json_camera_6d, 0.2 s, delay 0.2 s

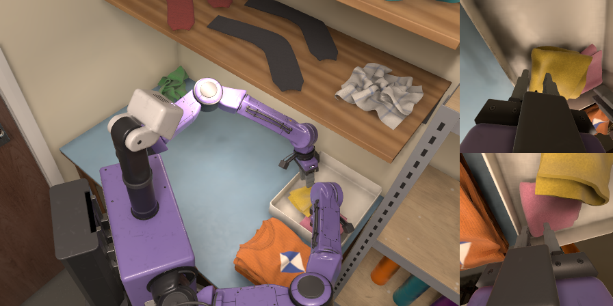R 306 248 1277, 16 60 78, 63 -67 39, 30. L 277 97 1404, 19 74 65, 32 58 -75, 33. Base. Camera 1189, 4 -64 -76
{"right": {"position": [0.306, 0.248, 1.277], "rotation": [-0.760, -0.433, 0.485, 0.631, -0.669, 0.392], "gripper": 0.030}, "left": {"position": [0.277, 0.097, 1.404], "rotation": [0.929, -0.347, 0.126, 0.317, 0.576, -0.753], "gripper": 0.033}, "base": [0.000, 0.000, 0.000]}

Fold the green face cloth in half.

{"right": {"position": [0.298, 0.207, 1.233], "rotation": [-0.760, -0.432, 0.485, 0.631, -0.668, 0.395], "gripper": 0.030}, "left": {"position": [0.264, 0.058, 1.357], "rotation": [0.930, -0.346, 0.127, 0.317, 0.576, -0.753], "gripper": 0.033}, "base": [0.000, 0.000, 0.000]}
